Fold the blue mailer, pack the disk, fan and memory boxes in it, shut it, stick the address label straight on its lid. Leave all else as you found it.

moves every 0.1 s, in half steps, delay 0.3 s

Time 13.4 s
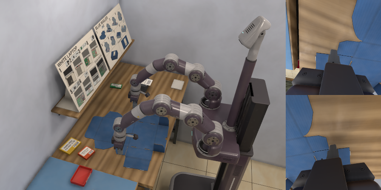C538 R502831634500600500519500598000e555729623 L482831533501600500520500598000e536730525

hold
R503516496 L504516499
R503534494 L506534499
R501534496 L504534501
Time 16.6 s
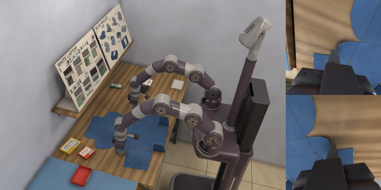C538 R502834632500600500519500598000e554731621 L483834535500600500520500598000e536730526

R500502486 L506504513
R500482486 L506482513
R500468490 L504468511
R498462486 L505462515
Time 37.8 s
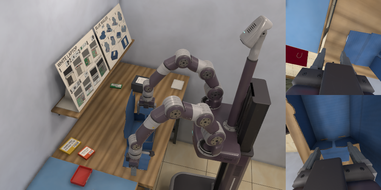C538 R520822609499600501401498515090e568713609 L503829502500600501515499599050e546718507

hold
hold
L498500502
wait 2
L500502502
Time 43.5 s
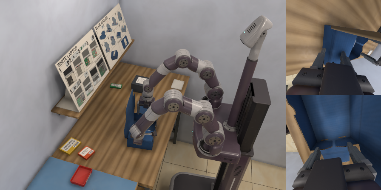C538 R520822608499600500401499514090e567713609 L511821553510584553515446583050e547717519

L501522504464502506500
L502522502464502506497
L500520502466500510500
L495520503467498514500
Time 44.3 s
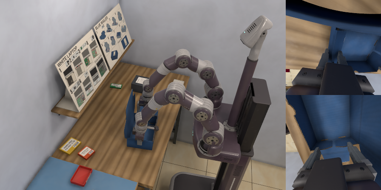C538 R520822609499600500401499514090e567713609 L511827553499599517518484597030e550714531

L485506503505498527500
Re488510500 L485504503510498526500e520508491
L486504502508498526500
L484508497503498529500
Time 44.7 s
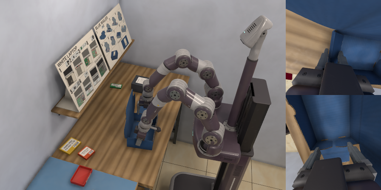C538 R520822609499600500401499514090e567713609 L508829554479597510519494598034e553713535

Re488510500 L486512498499498528500e522524502
L488516498492498525500
L491518492487500518500
L496522487488500510497
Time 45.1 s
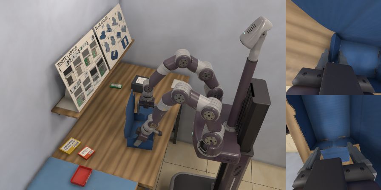C538 R520822609499600500401499515090e567713609 L505830555459590514519493598034e558717534

L500520488491500503500
hold
L503508494
hold
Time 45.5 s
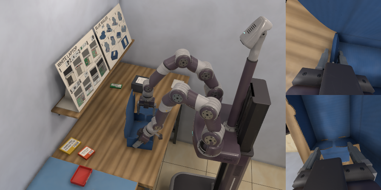C538 R520822609499600500401499514090e567713609 L504833554448585508519502598032e557720537

hold
hold
hold
L501504492492500499475
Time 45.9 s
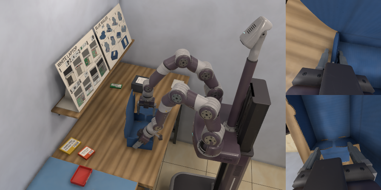C538 R520822609499600500401499514090e567713609 L504834553448585508519503598032e557720538

L500502488488500500500
hold
L499504492
L499504492
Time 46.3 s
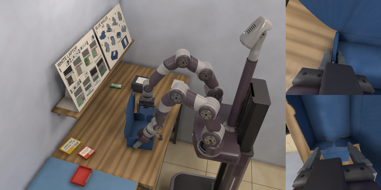C538 R520822609499600500401499514090e567713609 L504834553448585505519505598016e556720538

hold
hold
L499510492496500501506
L499516492
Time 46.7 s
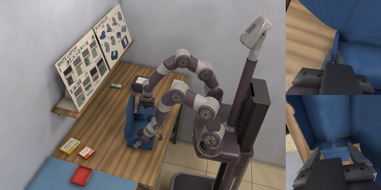C538 R520822609499600500401499515090e567713609 L504834552448585504519506598015e556720539

L501518494498500500506
L501524494
L501530494
L501532494500500498506
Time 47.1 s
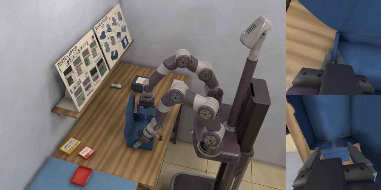C538 R520822609499600500401499514090e567713609 L503835552448585504518507598016e555721539

L501532494
hold
L499524496498504502506
hold
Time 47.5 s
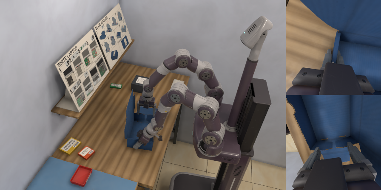C538 R520822609499600500401499514090e567713609 L504836552449586504517506598016e555722539

L499524496
R500516500500500498461
R499514492
R499508484
R496490487502502502500 L498520498501504504500
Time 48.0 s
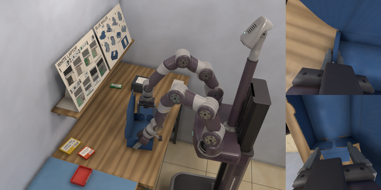C538 R521822609499600500401499515090e567713609 L504836552449586504518506598016e554722539

R505470495502504502500 L500516500504504503500
R516452503500504502500 L500510502506504503500
R520448512500510500500 L500506502506504503500
R523466530500528500500
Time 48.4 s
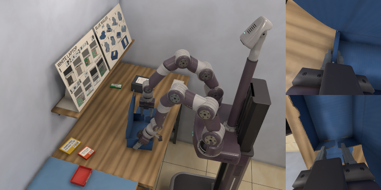C538 R521821607501600500401501515051e567713607 L504836552450586504517505598016e555722538

R522486549500546500500 L500504500501502504506
R521496554500556500500
R522500557502560498500 L500504500
R522500559502562498500
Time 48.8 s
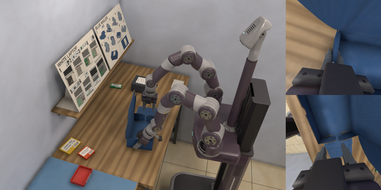C538 R525812610500600500403500526051e575706609 L504836552450587507518502598015e555722537

R522500559500562500500
R521504563500562500500
R519510566502564498500
R513518565502562498500
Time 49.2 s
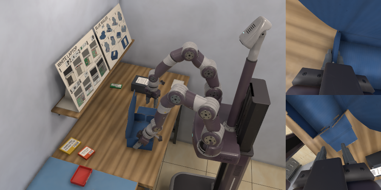C538 R530812623500600500424500566051e577705615 L504836552450586508518502598014e556722537

R505526564502558500500
R499538563502554500500
R495548562502550500500
R489552561502548500500
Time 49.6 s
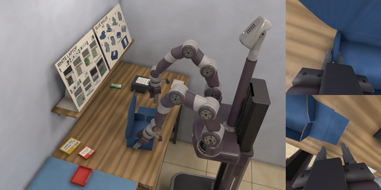C538 R534814637500600499464501593051e578706623 L504836552450586508518502598014e556722537

R488552557502546500500
R493536539502530500500
R497516520502514500500
R497506506
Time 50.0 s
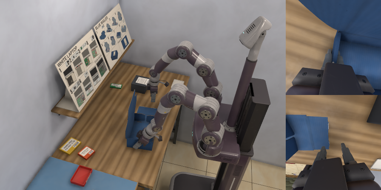C538 R532824651500600499503501600051e573713632 L504836552450586508518502598014e556722537

hold
R500498498
R500498498500500500500
L500504498502500502500
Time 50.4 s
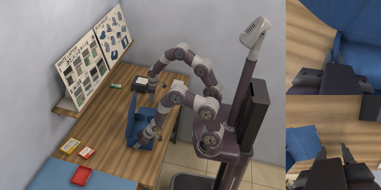C538 R531829657500600500518500598051e570718637 L504836552450586508518502598014e556722537

hold
hold
hold
hold
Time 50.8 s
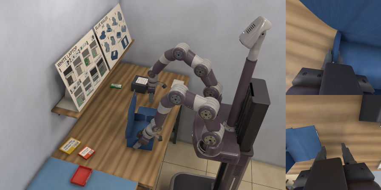C538 R531830657500600500518500598051e570718637 L504836553450586508518501598014e556722537

hold
R501498496
hold
R500498498
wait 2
R497520493
R492538488500498500500
R492540488
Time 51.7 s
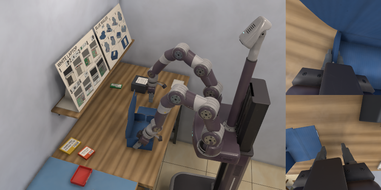C538 R531829657500600500518500598051e570718636 L504836552450586508518501598014e556722537

R493532493
R497524493
R499516496
R499506494
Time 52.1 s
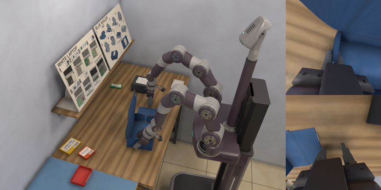C538 R529837656501600500517500598051e566723637 L504836552450586508518501598014e556722537

R500504490
R498504486
R498504486500498500500
hold
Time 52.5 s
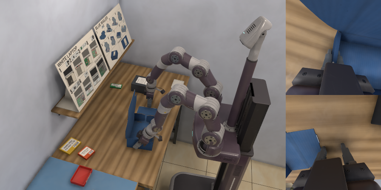C538 R529839655500600500518500598051e564725637 L504836552450586508518501598014e556722537

R501504492
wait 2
R501492492494500501500
R501482492487500502500
R502474490479500502500
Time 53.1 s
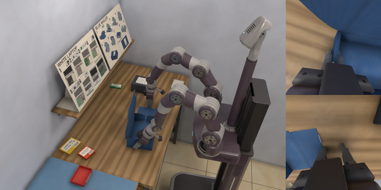C538 R529839653500600500517500599048e564725636 L504836552450586508518501598014e556722537

R500474486473500503500
R500476480467500504500
R499476473462500506500
R497480469464500506500
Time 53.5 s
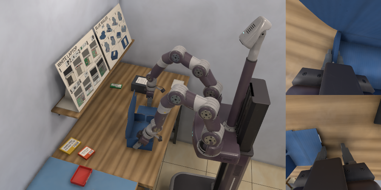C538 R528836653498600492517508598049e566724638 L504836552450586508518501598014e556722537

R496486467471500505500
R496498463481500503500
R494510462
R496514465502500500500
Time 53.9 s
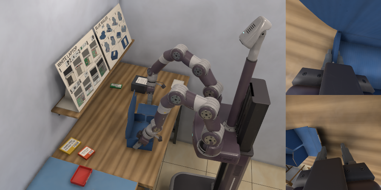C538 R528831649494595468516533593048e569724643 L504836552450586508518501598014e556722536

R498512467
R497496471502500500500
R499478473
R497466471496500499500
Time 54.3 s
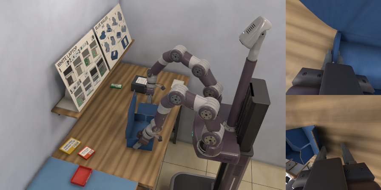C538 R527833642493592461516539591050e567725642 L504836552450586508518501598014e556722537

R496460463490498500500
R495462459489500502500
R495466459491500503500
R495468457489500502500
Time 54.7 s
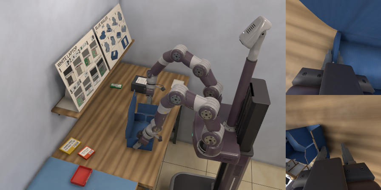C538 R526829637493592461516539591049e568722639 L504836552450586508518501598014e556722536

R493472456490500500500
R492480454492500501500
R493486450491500503500
R493492448489500502500
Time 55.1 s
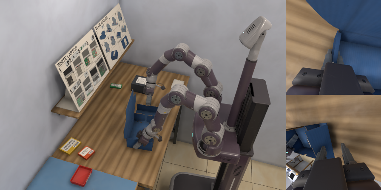C538 R524822628492589455515546588050e569718635 L504836552450586508518501598014e556722537

R493498448489498502500
R493504450492498501500
R494508452494500501500
R495512460500500500500
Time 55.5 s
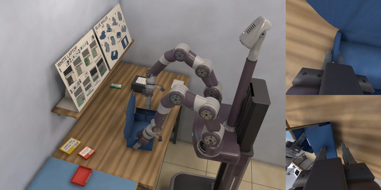C538 R522818618491586449515552584050e569716630 L504836552450586508518501598014e556722537

R497516471506500499500
R499512484
hold
hold
